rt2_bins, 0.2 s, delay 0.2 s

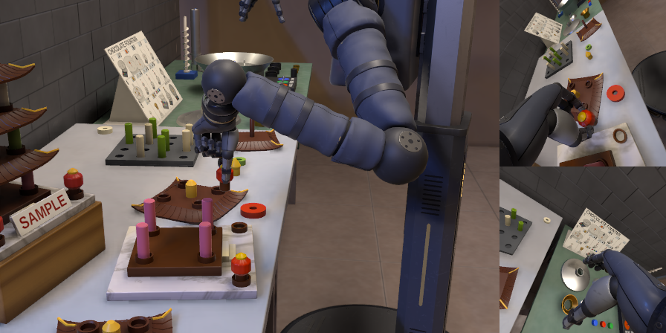R 437 -319 317, 0 0 -100, 100 5 0, 96, tips 15 -12 123, 21 106 124, 4 106 125, -13 107 122, -28 104 102. L 236 410 123, 1 0 -100, -54 84 0, 14, tips 15 -27 124, 15 -67 125, 7 -44 64, -10 -41 58, -22 -41 52. Base. Camera -231 1452 540, 35 -87 -34, -93 -37 0

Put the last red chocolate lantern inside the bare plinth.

0 128 128 128 128 128 128 0 128 128 128 128 128 128 128 128 128 128 128 128 128 128 128 121 130 117 129 128 126 255 128 128 128 128 128 128 128 128 128 128 128 128 128 128 128 128 128 128
